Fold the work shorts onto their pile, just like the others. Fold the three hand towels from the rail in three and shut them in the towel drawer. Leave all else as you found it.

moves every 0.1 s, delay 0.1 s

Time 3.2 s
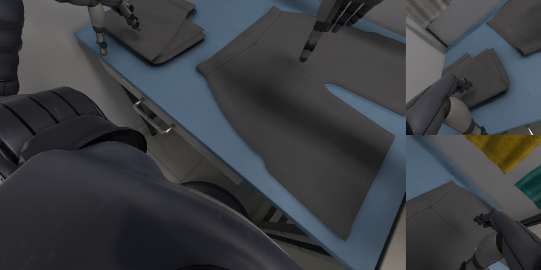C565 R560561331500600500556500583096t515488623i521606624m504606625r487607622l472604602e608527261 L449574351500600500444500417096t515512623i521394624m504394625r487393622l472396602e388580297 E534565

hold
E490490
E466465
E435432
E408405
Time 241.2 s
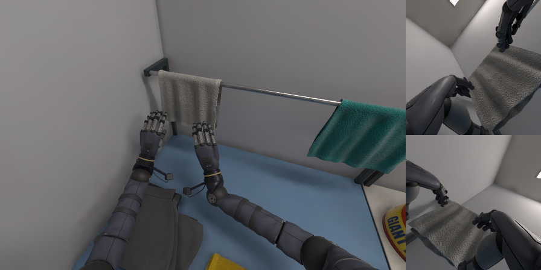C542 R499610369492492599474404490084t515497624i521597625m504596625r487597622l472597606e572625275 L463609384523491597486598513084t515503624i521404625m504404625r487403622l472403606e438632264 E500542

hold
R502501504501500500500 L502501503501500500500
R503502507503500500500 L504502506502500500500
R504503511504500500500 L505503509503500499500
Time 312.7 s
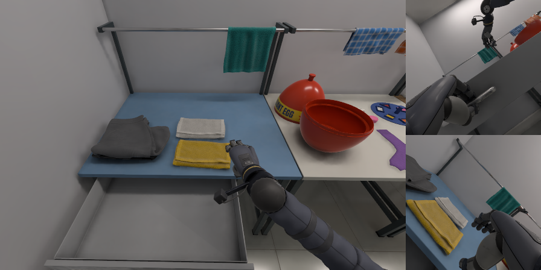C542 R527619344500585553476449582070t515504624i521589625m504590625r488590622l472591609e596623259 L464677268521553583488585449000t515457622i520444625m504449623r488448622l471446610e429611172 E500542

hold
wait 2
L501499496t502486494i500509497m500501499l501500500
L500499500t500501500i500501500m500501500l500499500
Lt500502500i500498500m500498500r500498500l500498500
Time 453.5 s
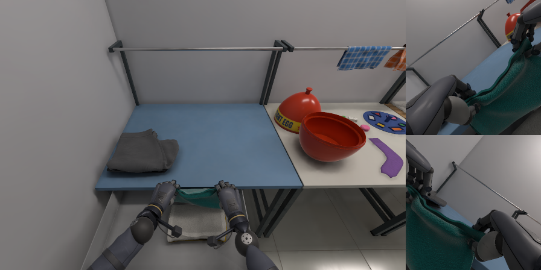C542 R517664342481567572483426565004t516543621i521563626m504561626r488556622l472557610e566637221 L473667342516583554476556421002t518457622i522440626m505441625r488447622l472446609e414632232 E500542

Ri498479492l500499500
Rt502524488r500499499
hold
R500499500i498478491 L500499500
Rm501488495r500499500
hold
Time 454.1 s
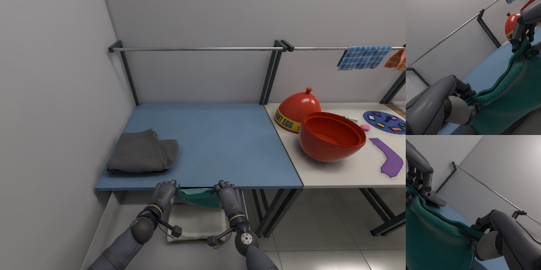C542 R517664342481567572483426565003t517544621i523563626m504561626r487555621l472556610e566637221 L473667342516583554476556421002t518457622i522440626m505441625r488447622l472446609e414632232 E500542

Rt502524487
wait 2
R500501503 L500502500
R500504506499500500500e500501507 L500504500
R500506508e501501510 L500506500499501500500
R499506509498501500500e502501511 L500507500
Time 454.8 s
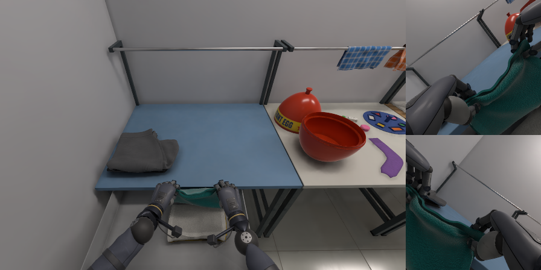C542 R517665343481567571483426565003t518544621i523562626m504561626r487554622l472556610e566637223 L473667342516583554476556421002t518457622i522440626m505441625r488447622l472446609e414632232 E500542

R499508507e502501510 L500509500498500501500
R500509504498501499500e502500508 L501510499497499501500
R501510499496501499500t502525487e502500503 L501509497497500501500
R501510495494500498500 L500508494497500501500
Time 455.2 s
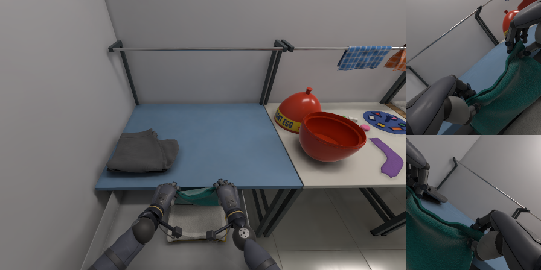C542 R517668346482569570483428567003t518544621i523562626m504561626r487554622l472556610e567637227 L473671342515584551475554419002t518457622i522440626m505441625r488447622l472446609e414632233 E500542

R500507492494500498500 L499506491497500501500
R499504491494500499500e514498502 L500504489497500501500
R499502491494500499500r500499500l500499500e516497503 L500505489496500501500
R500502490494500498500e517497504 L500506489496500501500
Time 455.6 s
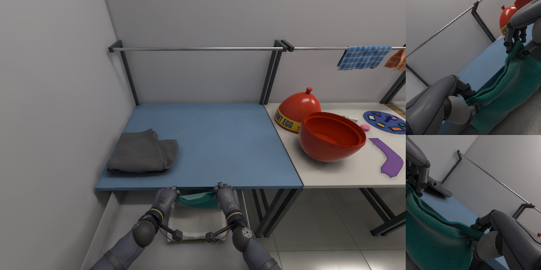C542 R517672343484576563482435573003t518543622i523562626m504561626r487554622l472556610e571637227 L473674338514587547474549417002t518457622i522440626m505441625r488447622l472446609e413632232 E500542

R500501490494500498500 L500506490497500501500
R499502490494500499500 L500506490497500501500
R500502489493500499500 L500507491497500501500
R500503489493499498500 L500509491497500501500
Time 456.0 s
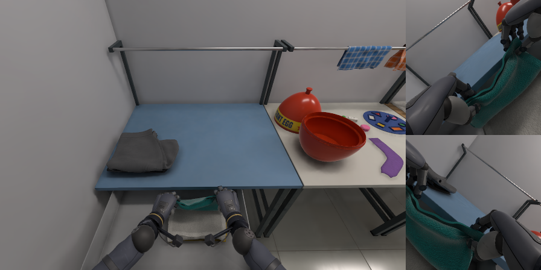C542 R517673338486581556480442579003t518543622i523562626m504560626r487553622l472555610e577636229 L473677334513590542474544414002t518457622i522440626m505441625r488447622l472446609e411631230 E500542

R499506489494499498500 L500509491497500501500
R499508489494499499500 L500509492497500501500
R500510488494499499500 L500508492497500501500e496498500
R500511488494500498500t502527486i497478492 L500508492497500501500
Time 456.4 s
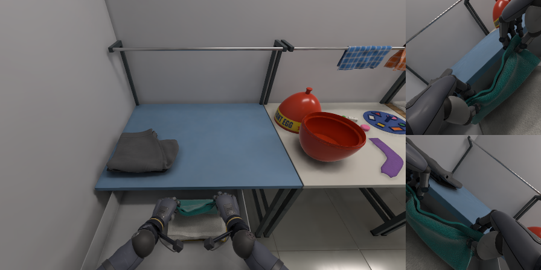C542 R517676333487587548478451584003t518542622i523562626m504560626r487553622l472555610e582635230 L473681330511592538473540412002t518457622i522440626m505442625r488447622l472446609e411631228 E500542

R500512489494500498500 L500508492497500501500
R500512489494499499500 L500509492497500501500
R499512489494499499500t501528485i496479491m500489495r500499500l500499500 L500509492497500501500
R499511490494500498500t501529485 L501509492497500501500
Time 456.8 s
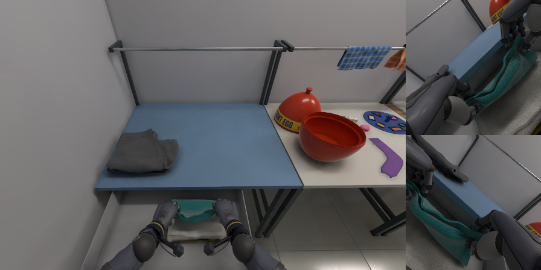C542 R517681328489591540477459588003t518541623i524560626m504559625r487553622l472555610e584634230 L473685326510594534473535411002t518458622i522440626m505442625r488447622l472446609e411631228 E500542

R500511491495500498500i496479491 L501509492497500501500
R499512490495500499500 L501509492497500501500
R499513489495500499500 L500509492497500501500
R499512490496500499500r500499500 L500508492
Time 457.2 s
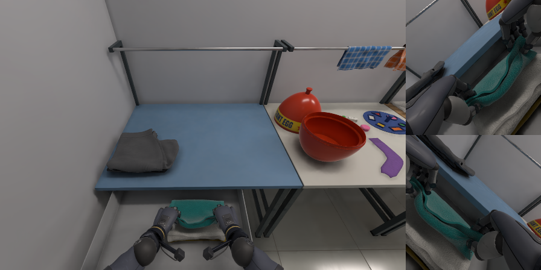C542 R517686323491594532476467591003t517541623i521560626m503559625r487553622l472554610e584634230 L473689322509595530472531409002t518458622i522440626m505442625r488447622l472446609e411631227 E500542

R499511491497500499500i499478491m502489496 L500508492498500500500
R499510492497500499500 L500507493498500500500
R500509493 L500506495498500501500
R500508494498500500500t501530484e501500500 L500505496
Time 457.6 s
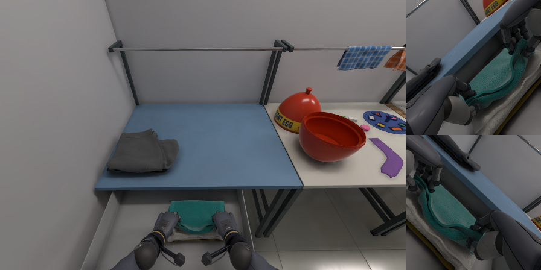C542 R516692319493596527475472593003t519541623i525560626m504558626r487552622l472554610e583634229 L473693319508596527472528408002t518458622i522440626m505442625r488447622l472446609e411631225 E500542

R499506495498500500500m500489495e502500501 L500504496499500500500
R500504496l500499500 L500504496499500500500
R500502497
hold
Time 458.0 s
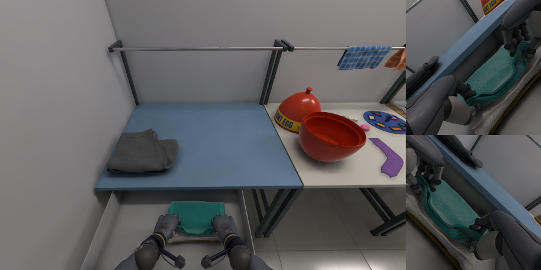C542 R516694316493597525475474593003t519541623i526559626m504557626r487552622l472554610e583634228 L473694317508596525472526408002t518458622i522440626m505442625r488447622l472446609e412631224 E500542

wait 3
Rr500499500
R500501500
hold
hold
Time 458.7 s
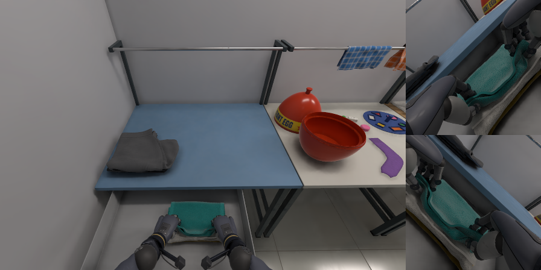C542 R516695316493597525475474593003t519541623i526559626m504557626r487551622l472553609e583634228 L473695317508597525472526408002t518458622i522440626m505442625r488447622l472446609e412631224 E500542

hold
R500499500499500499500t500527487i494481493m501491496r500501500l500501500 L500499500499500500500t501476488i498519492m500509496
R500498500498500499500t498513495i495489496m501496498r500505500l500505500 L500498500498500501500t499490496i499510496m500504498r500496500l500495500
R501499498t497496500i497500498m500503499r500511500l500510500 L500499499t498506501i499500499m499497500r500493499l500493500
R501500497499500500500t497493501i499500499m500503500r500508500l500506500 L500500497499500500500t498510502i500498500r500493499
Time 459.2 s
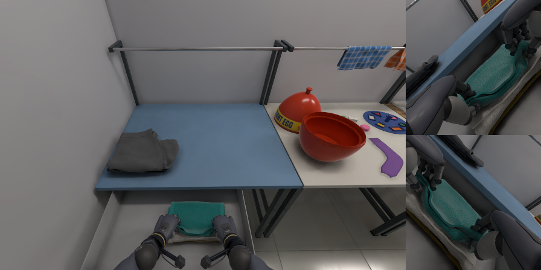C542 R516694316494597524475475594003t518540623i522560626m504557626r487552622l472554609e583634229 L473694317507597524472525407002t517458623i521440626m504442625r488447622l472445609e411631225 E500542

R501500496498500500500t497484501i499508499m500511500r501508499l500508500 L499500495498500500500t497517502i500492500m500490500r500489500l500491500
R501500495496500499500t497490501i499504500m500506500r500504500 L499499495496500501500t498511501i500496500m500495500r500494500l500494500
R501500495496500499500t499485500i500511500m500512500r500509500l501509500 L499499496496500501500t499513500i500490499m500490500r500490500l500491500
R501499496497500499500t500497500i500503500m500503500r500506500 L498499496497500501500t500502500i500498500m500498500r500496500l500495500
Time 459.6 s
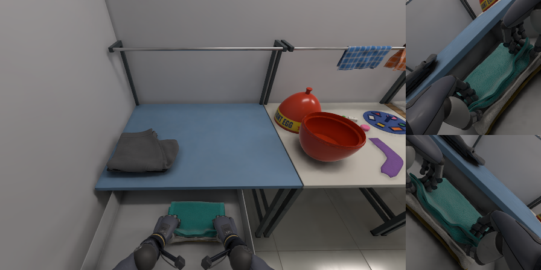C542 R517694315494598521475478594020t515530624i521564625m504564625r488562621l472563610e585634229 L473694315506598521472522407020t515471625i521435626m504435625r488437622l472436609e410630226 E500542

R502499495498500499500t501492500i500509500m500509500r500510500l501511500 L498499495498500501500t500508500i500491500m500491500r500489500l500488500
R501499495498500499500t501499500i500503500m500502500r500506500l500506500 L498499494498500501500t500502500i500497500m500497500r500495500l500494500
R501499494t500490500i500511500m500510500r500512500l500512500 L499499494t500510500i500489500m500489500r500488500l501490500
R502498495499500500500t500498500i500502500m500502500r500504500l500503500 L499499495499500500500t500502500i500498500m500498500r500498500l500498500
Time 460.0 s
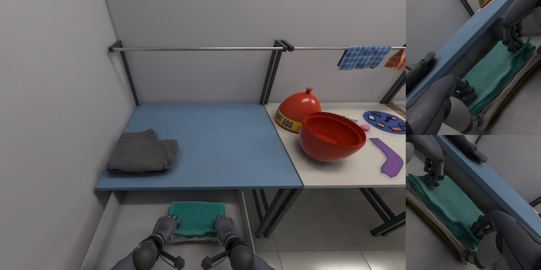C542 R517694312496599516475483595039t515520624i521573625m504574625r488573622l473575610e586633229 L472694313505599517471517406038t515480625i521427625m504427625r488426622l472424609e408629226 E500542

R502498496t500490500i500509500m500509500r500510500l500510499 L499498497t500509500i500491500m500491500r500491500l500491500
R501498498i500506500l500506499 L499497498t500507500i500493500m500494500l500493500
R500498499m500506500l500505500 Lr500494500
Rl500502500
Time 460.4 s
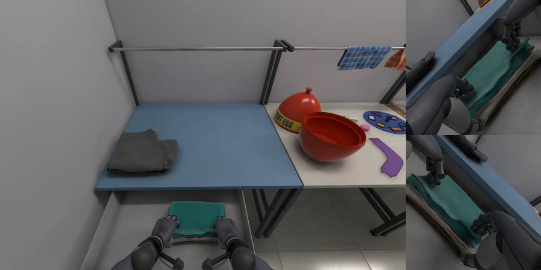C542 R518693310496599516475484595055t515512625i521582625m504582626r488583622l473585609e587633228 L472693311505599516471516406054t514488625i521418626m504418625r488418622l472415610e407629225 E500542

Lm500499500l500499500
hold
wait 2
R501492501503500501500 L499492500503500499500
R501484501507500502500 L499484501506500498500
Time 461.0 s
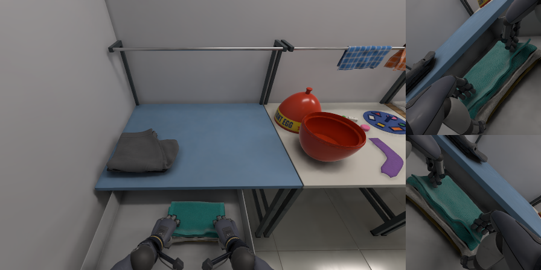C542 R518693310495599516475483595060t515509624i521584625m504584626r488585622l473587609e587633228 L472693311505599516471517406060t515491625i521416626m504416625r488416622l472413610e407629225 E500542

R502480501508500502500 L498480501508500498500
R502480502508500502500 L498479502508500498500e495496490
R502481503508500502500 L498481502508500498500e496496491
R502483502507500502500 L499483503507500498500e498497490
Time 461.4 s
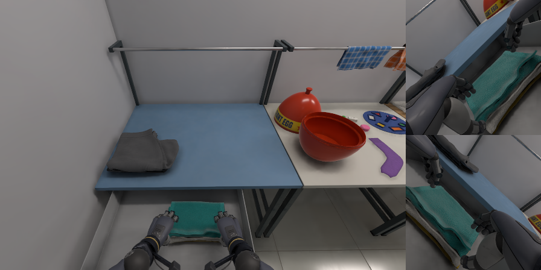C542 R518684312492596528475471592060t515509624i521584625m504584626r488585622l473587609e588632224 L471684312508596528472529408060t515491625i521416626m504416625r488416622l472413610e405627221 E500542

R501489501504500501500 L500490501504500498500
L500497500
R500500500
hold
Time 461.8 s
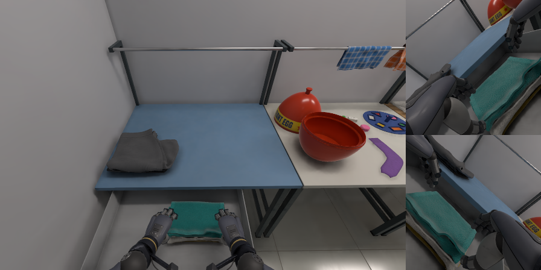C542 R519680312491594533476466591060t515509624i521584625m504584626r488585622l473587609e589631221 L471680313510594533473534410060t515491625i521416626m504416625r488416622l472413610e405626218 E500542

hold
hold
R497501501498500499500t500501500i500499500m500499500r500499500l500499500 L500498501501500500500
R495502503495499499500i500499500r500498500l500498500 L500496503m500499500r500499500
R493503504492499498500t500506500i500497500m500498500 L500496504
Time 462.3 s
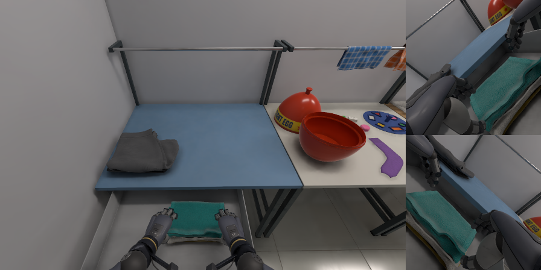C542 R519680312491594532476467591060t515509624i521584625m504584626r488585622l473587609e589631222 L471680313510594533473534410060t515491625i521416626m504416625r488416622l472413610e405626218 E500542

R491503504491498497500t500503500i500497500m500497500r500497500l500497500e498502525 L501495504501500500500t500501500
R489504505489498497500t500508500i500496500 L501494504
R490505506487498496500t500502500m500497500r500497500l500497500 L501493505501499499500i500499500r500499500l500499500
R490506505485498495500t500506500i500496500 L501492507502499499500
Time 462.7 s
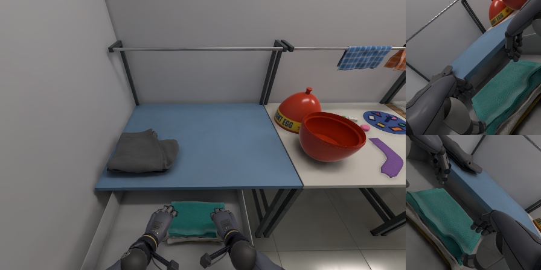C542 R515682314495598518472481594052t515514624i521580625m504581626r488582622l473583609e588633232 L471678315510593534473536411061t514491625i521416626m504415625r488415622l472413610e405627219 E500542

R490507505484498495500t500499500i500499500m500498500r500498500 L501491508m500499500
R492507505483498495500 L502491508502500500500
R494507504484497495500 L502491508502499500500t501501500i500499500m500499500r500499500l500499500
R497508502488498496500 L502491508502499499500
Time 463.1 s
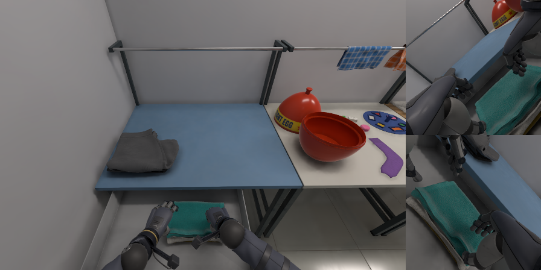C542 R511685315502600494469507595047t515516624i521578625m504579626r488579622l473581609e582634245 L472674318511592537474538411062t514492625i521415626m504415625r488414622l472412610e405627220 E500542

R499510501491500497500 L502491507502500499500t500502500i500499500m500499500r500499500
R500510500492500498500 L502491507502500499500t500501500
R500508500493500498500 L502491508502499500500t500501500i500499500m500499500r500499500l500499500
R500505499494500498500 L502492509502499500500
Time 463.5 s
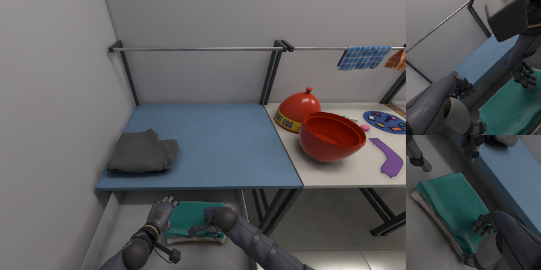C542 R510689315507597478468523592048t515515624i521578625m504579626r488579622l473581609e577633252 L472670322511591539475541412064t515493625i521414626m504414625r488413622l472411609e406628222 E500542

R501502497496500499500 L502492508502499499500t500501500i500499500m500499500r500499500
R504500493498500499500 L502492508502499499500
R507499490 L503492508t500501500i500499500m500499500r500499500
R509500488 L503493509502500500500t500501500
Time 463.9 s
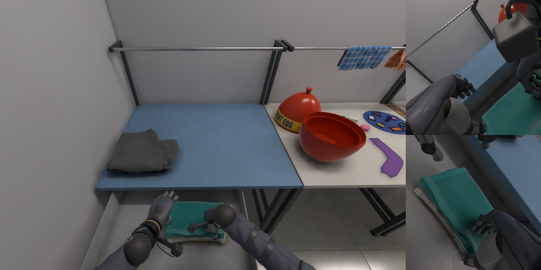C542 R511691313510595472468530590048t515515624i521578625m504579626r488579622l473581609e576633253 L473666325512590542477544413066t515493625i521413626m504413625r488412622l472410609e408629224 E500542

R510499487 L504493509t500501500i500499500m500499500r500499500l500499500
R509499488 L503492509501499500500t500501500r500499500
R509499489499500500500 L503492508501499499500t500501500i500499500m500499500r500499500
R509499489 L504493508502500499500t500501500
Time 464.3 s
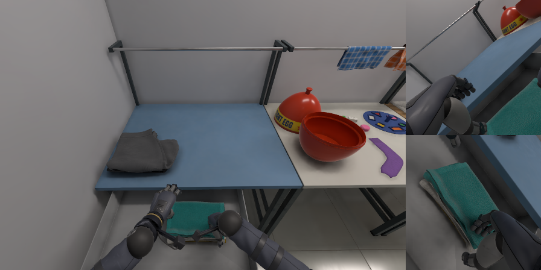C542 R515690308510595472469530590048t515515624i521578625m504579626r488579622l473581609e581633248 L475663330511589544478546414067t515494625i521412626m504412625r487411622l472410609e409630227 E500542

R509499489 L504494509502500500500t500502500i500499500m500499500r500499500l500498499
R508498489501500500500e513497492 L504494509501499500500t500501500
R508497489502500501500 L504493509501499500500t500501500i500499500m500498500r500499500
R507494489504500501500 L505493509502500500500r500499500l500497499
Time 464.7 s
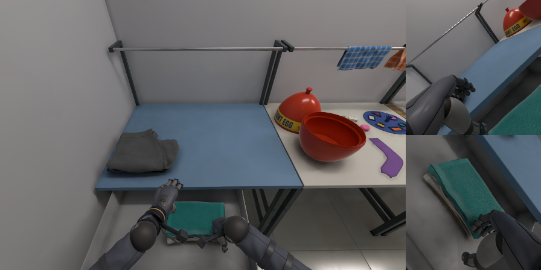C542 R519690303510595472468530590048t515515624i521578625m504579626r488579622l473581609e586632245 L476660333512588546479548415070t515496625i521411626m504411625r487410622l473411609e411631230 E500542

R506491490506500502500 L505493509502500499500t500501500i500498500r500499500l500496499
R505490492506500502500 L505493509r500499500
R503489495506501502500 L505494509501499500500t500502500m500499500r500499500l500497499
R502489498507501502500 L505495509502499500500t500501500e504501509
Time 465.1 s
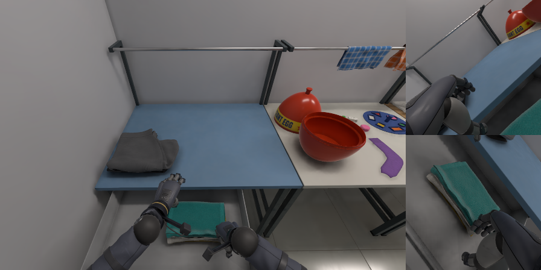C542 R521687299507597478468523592048t515515624i521578625m504579626r488579622l473581609e591631238 L478657337512587548479550416071t515496625i521410626m504410625r487410622l473409608e413632234 E500542

R501489499508501503500 L504494509t500501500r500499500e503501509
R500488500507502503500 L504494509e505501508
R500489500506502502500 L504496508501500499500t500501500i500499500r500499500e506502507
R500490501505501501500 L504496507e504501506
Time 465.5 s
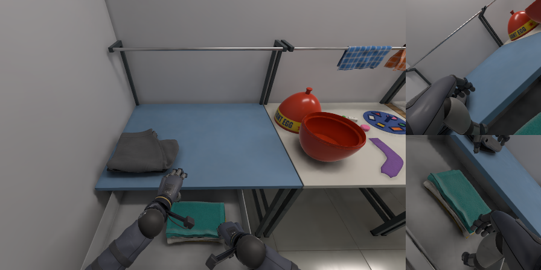C542 R522681299503599490469510595048t515515624i521578625m504579626r488579622l473581609e594630233 L481654342512586550480551416073t515497625i521409626m504409625r487409622l473407608e416633238 E500542

R500492502504500501500 L503497506501499500500e504501505
R500493502504500501500 L503498505
R500494501503501501500 L502498503501500500500
R500497501 L501498501
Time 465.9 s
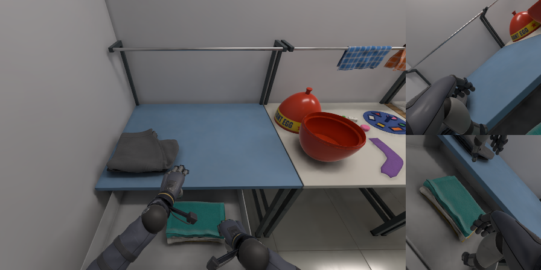C542 R522677300501600497470503595048t515515624i521578625m504579626r488579622l473581609e595629231 L482653345512585551481552417074t515498625i521408626m504409625r487408622l473407608e418633240 E500542

hold
hold
hold
R499496499503500501500t500501500i500499500m500499500r500499500l500499500
R499491498506500502500t500500499r500497500l500497500
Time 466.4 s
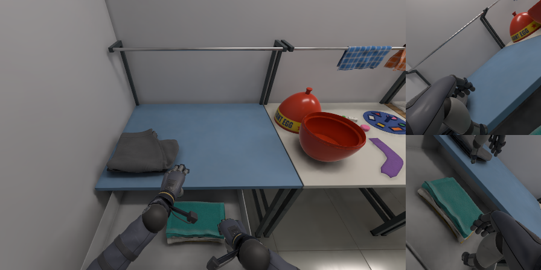C542 R522677300500600498471502596048t515515624i521578625m504579626r488579622l473581609e595629231 L482653345512585552481553417074t515498625i521408626m504409625r487408622l473407608e418633240 E500542

R499487496508501502500t500506499i500497499m500498499 L500500500
R498485495510501503500t500503500i500497500m500496500r500497500l500497500
R496485491512501503500t500505500i500497500m500498500r500497500l500497500
R496485488513501504500t501514498i500492499m500495499r500495500l500495500
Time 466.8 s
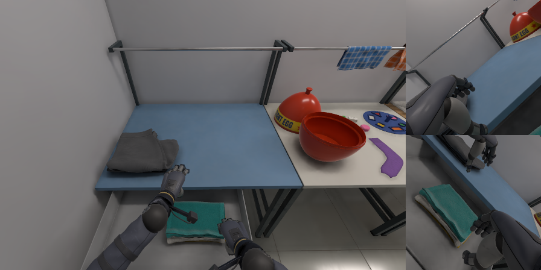C542 R521671299497599510472489595042t515519624i521576625m504577625r488576622l473578609e597628225 L482653345512585552481553417074t515498625i521408626m504409625r487408622l473407608e418633240 E500542

R495488486514501504500t500503500i500495500m500495500
R495492485514502504500t500503500i500498500m500498500r500495500l500495500e499493469
R495496481513502504500t501510498i500494499m500495499r500495500l500495500e497492466
R494499476513502503500t500501501i500496500m500495500r500495500l500495500e493490461
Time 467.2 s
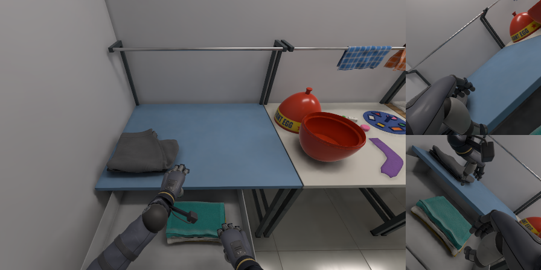C542 R519666294491595530475468592031t515525624i521570625m504572625r488571622l473573609e597626213 L482653345512585552481553417074t515498625i521408626m504409625r487408622l473407608e418633240 E500542

R493502467514502503500t499500501r500495500l500495500e490487456
R492504459513502503500t499498502i500495501m500494501r500495500l500495500e491484457
R492505457513503503500t499502500i500497500r500495500l500495500e494486468
R492507460513503503500t500504500i500496500m500495500r500495500l500495500e496491483
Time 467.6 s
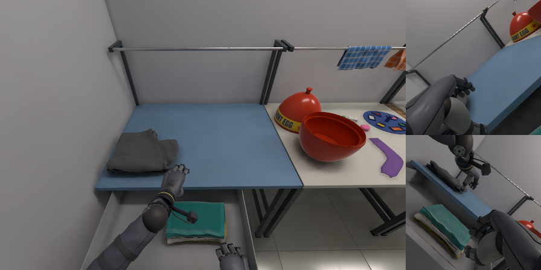C542 R516666280488587549480450584023t515528624i521566625m504566625r488565622l473567609e594620194 L482653345512585552481553417074t515498625i521408626m504409625r487408622l473407608e418633240 E500542

R493513468513502503500t500505500i500496500m500495500r500495500l500495500
R494521476512501502500m500495500r500495500l500495500
R495531483511501502500t500504500i500496500m500495500r500495500l500495500
R496538487511501503500t500504500i500495500m500495500r500495500l500495500
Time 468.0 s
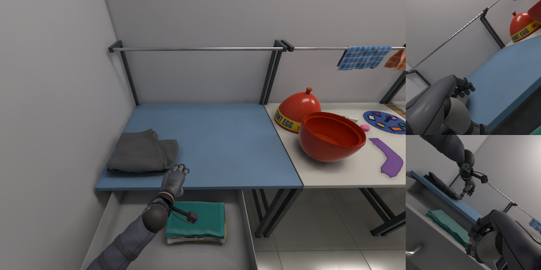C542 R513672266487575565485434574012t515533624i521560625m504560625r488559622l472560609e592619191 L482653345512585552481553417074t515498625i521408626m504409625r487408622l473407608e418633240 E500542

R498539494508500502500t500505500m500495500r500495500l500495500
R499537501504500501500t500505500i500495500m500495500r500495500l500496500
R500533506502500500500t500505500i500495500m500495500l500497500
R500529509501500500500t500505500i500495500
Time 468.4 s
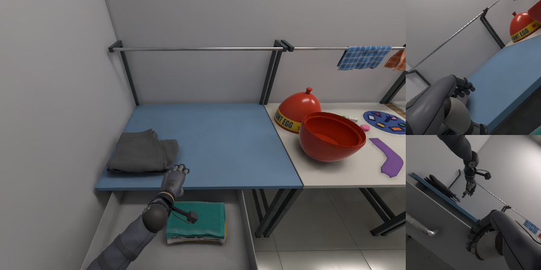C542 R511688263485566574488425565001t515538624i521555625m504554626r488553622l472554609e584626198 L482653345512585552481553417074t515498625i521408626m504409625r487408622l473407608e418633240 E500542

R500523509501500500500t500508497i500496498m500497498
R500517508t502519492i499489496m501495497
R501509505t502522490i499488495m501494497
Rt501512496i499492497m500497499
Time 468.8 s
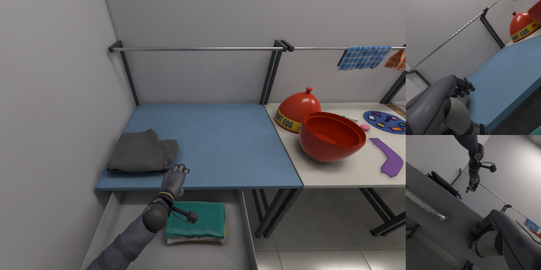C542 R511698267485564575488423563000t515543624i521552625m504550624r488551622l472553609e578631204 L482653345512585552481553417074t515498625i521408626m504409625r487408622l473407608e418633240 E500542

Rt500501500i500497499m499500500
Ri500498499
R500500501
R500500504
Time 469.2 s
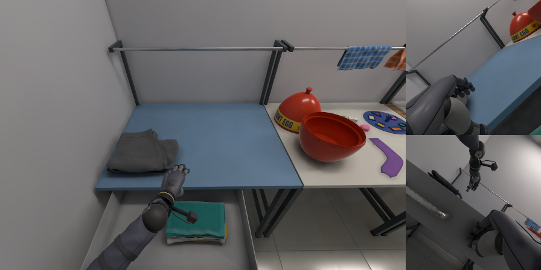C542 R511699268485565575488424563000t514543624i521553626m504550625r488551622l472553609e578631204 L482653345512585552481553417074t515498625i521408626m504409625r487408622l473407608e418633240 E500542

R500500509m501499500
R500500513
R500500515i500497499
R500500521
